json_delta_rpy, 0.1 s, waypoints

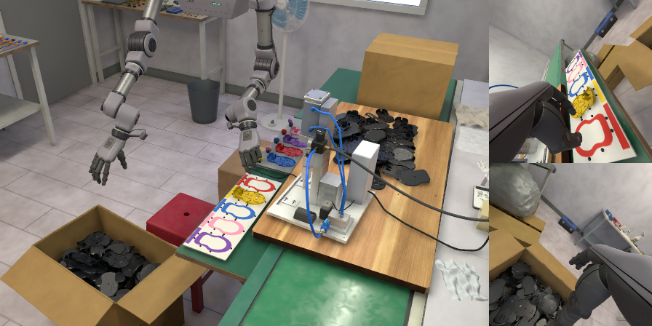R 641 -76 51, -1 -11 -99, 100 -9 0, 96, tips 15 -12 123, 26 105 124, 5 106 125, -16 106 122, -40 102 103. L 408 378 83, 1 38 -92, -97 -21 -10, 19, tips 15 -23 124, 22 -70 126, 5 -43 74, -11 -40 66, -27 -37 59. Base. Camera 1657 929 963, -77 -36 -53, -44 90 2

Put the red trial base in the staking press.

{"right": {"position": {"x": 0.1, "y": 0.0, "z": 0.0}, "rotation": {"roll": 0.3, "pitch": -0.1, "yaw": 0.1}}, "left": {"position": {"x": -30.9, "y": 1.0, "z": 0.2}, "rotation": {"roll": 0.5, "pitch": -0.3, "yaw": 0.1}, "grip": 0.20, "thumb": {"thumb_x": -0.1, "thumb_y": -0.1, "thumb_z": 0.0}, "index": {"index_x": 0.2, "index_y": 0.0, "index_z": 0.0}, "middle": {"middle_x": 0.0, "middle_y": 0.0, "middle_z": 0.1}, "ring": {"ring_x": -0.2, "ring_y": 0.1, "ring_z": -0.2}, "little": {"little_x": 0.0, "little_y": 0.0, "little_z": 0.1}}, "base": {"forward": 0.5, "left": 0.0, "turn_left": 0.0}}
